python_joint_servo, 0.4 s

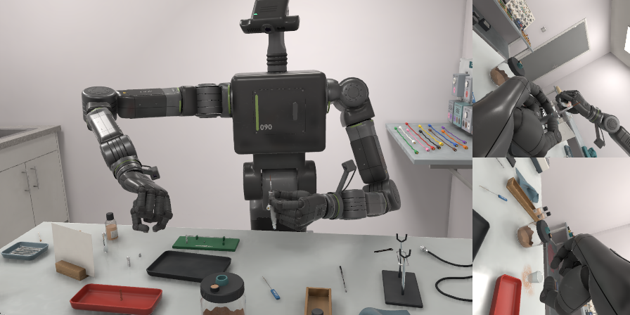R joints 100 69 -114 100 108 -15 -53, 552 -301 139, 55 -2 -83, 44 86 26, 6, tips 18 32 107, 18 62 108, 6 44 74, -10 40 66, -22 39 59. L joints 16 16 -28 102 98 -32 28, 438 -50 172, -18 -97 18, -98 18 2, 0, tips 18 -35 106, 19 -54 108, 7 -45 63, -10 -43 56, -22 -42 51. Torso joints 369. Base. Camera 1378 -68 502, -97 -5 -24, -4 100 -4
right.servo_j([1.737, 1.196, -1.993, 1.738, 1.877, -0.269, -0.925])
right.gripper.move(0.006)
right.move_thumb(0.018, 0.032, 0.107)
right.move_index(0.018, 0.062, 0.108)
right.move_middle(0.006, 0.044, 0.074)
right.move_ring(-0.010, 0.040, 0.066)
right.move_little(-0.022, 0.039, 0.059)
left.servo_j([0.277, 0.273, -0.486, 1.778, 1.716, -0.565, 0.489])
left.gripper.move(0.000)
left.move_thumb(0.018, -0.035, 0.106)
left.move_index(0.019, -0.054, 0.108)
left.move_middle(0.007, -0.045, 0.063)
left.move_ring(-0.010, -0.043, 0.056)
left.move_little(-0.022, -0.042, 0.051)
torso.move(0.369)
base.move(0.000, 0.000, 0.000)

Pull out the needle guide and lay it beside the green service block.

right.servo_j([1.650, 1.265, -1.891, 1.972, 1.154, -0.133, -0.484])
right.gripper.move(0.005)
right.move_middle(0.006, 0.044, 0.075)
right.move_little(-0.021, 0.039, 0.059)
left.servo_j([0.278, 0.274, -0.488, 1.780, 1.713, -0.562, 0.492])
left.move_thumb(0.021, -0.055, 0.095)
left.move_index(0.024, -0.034, 0.090)
left.move_ring(-0.010, -0.042, 0.057)
